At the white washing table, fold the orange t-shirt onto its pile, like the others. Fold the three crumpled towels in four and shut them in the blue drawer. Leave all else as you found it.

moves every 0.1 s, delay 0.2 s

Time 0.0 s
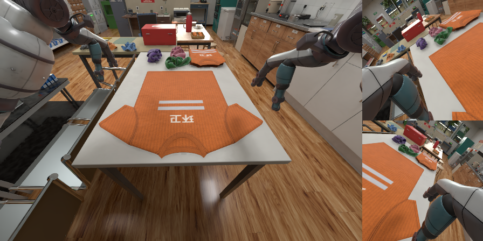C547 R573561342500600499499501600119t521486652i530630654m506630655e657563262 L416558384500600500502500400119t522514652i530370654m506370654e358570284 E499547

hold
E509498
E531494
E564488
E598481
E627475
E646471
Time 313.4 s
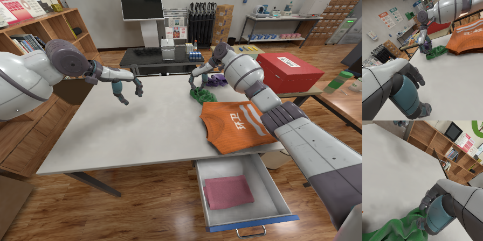C549 R526618427500600500403500525023t521537653i530580654m506580654e592583323 L440589367505600507437509423053t522479653i530406655m506406654e342553262 E494549

R500506500
R500503500
R500502500
hold
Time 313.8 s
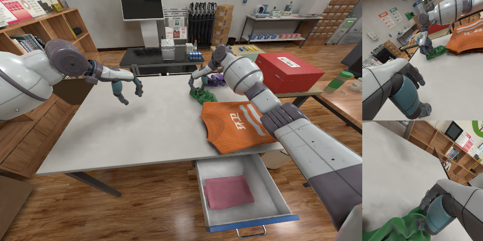C549 R526621427500600500403500525025t521535653i530580655m506580655e592584323 L440588367505600507437509423053t522479653i530406655m506406654e342553262 E494549

hold
Rt500504500i500497500m500496500
Rt500506500i500495500m500495500
Rm500495500
Rt500505500i500495500m500495500
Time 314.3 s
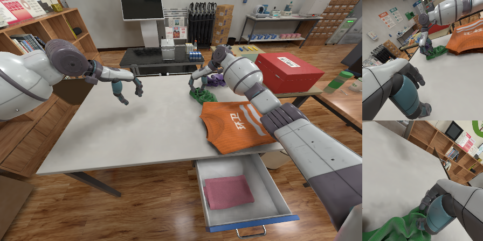C549 R526621427500600500403500525022t521537653i530579655m506579655e592584323 L440588367505600507437509423053t522479653i530406655m506406654e342553262 E494549

Rt500504500i500495500m500495500
Rt500504500i500495500m500495500
Rt500505500i500495500m500495500
Rt500505500i500495500m500495500
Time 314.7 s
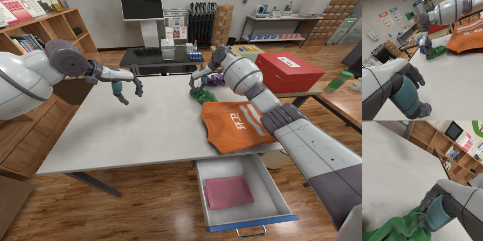C549 R526621427500600500403500525009t522543653i530573655m506572655e592584323 L440588367505600507437509423053t522479653i530406655m506406654e342553262 E494549

Rt500505500i500495500m500495500
Rt500505500i500494500m500494500
Rt500506500i500493500m500494500
Rt500507499i500492498m500495499
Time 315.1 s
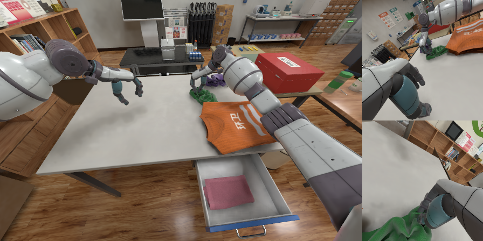C549 R526621427500600500403500525000t522547654i530568655m506566655e592584323 L440588367505600507437509423053t522479653i530406655m506406654e342553262 E494549

Rt501515495i500490496m500495497
Rt502527491i499483494m501492496
Rt503536486i499479491m501490495
hold
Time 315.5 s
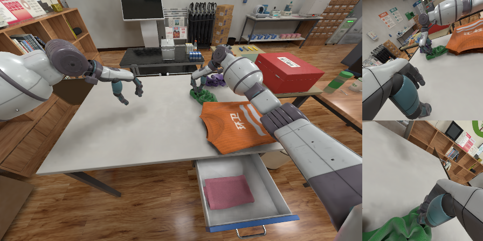C549 R526621427500600500403500525000t521545655i530564655m506562654e592584323 L440588367505600507437509423053t522479653i530406655m506406654e342553262 E494549

hold
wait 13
R499496500 L499500499
R498492501
R497486502 L498500497
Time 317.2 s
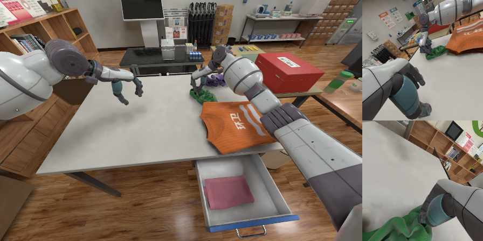C549 R526621427500600500403500525000t520548655i525565655m506562655e592584323 L440588367505600507437509423053t522479653i530406655m506406654e342553262 E494549

R496483503 L497500496
R494478503 L495499495
R493476503499500501500 L495499495
R492475504500501501500 L495500495
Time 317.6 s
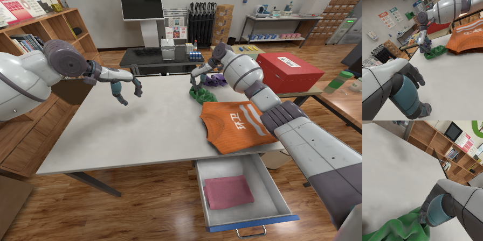C549 R525617428500600500403500525000t520548655i525565655m506562655e592582324 L439588366505600507437509423053t522479653i530406655m506406654e341553261 E494549

R491476505500503501500 L494500495
R489477505500504502500 L493500495
R488477504501504502500 L492500495
R487476504501504502500 L493500496
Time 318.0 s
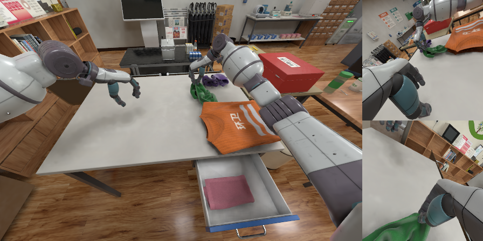C549 R522607430499600500404499526000t520548655i525565655m506562655e589578326 L437588363505600507437509423053t522479653i530406655m506406654e340553258 E494549

R486477504501504502500 L492500495
R485478505501504502500 L492500495
R485478504501504502500 L492501495
R485477503501505502500e497490504 L492500495
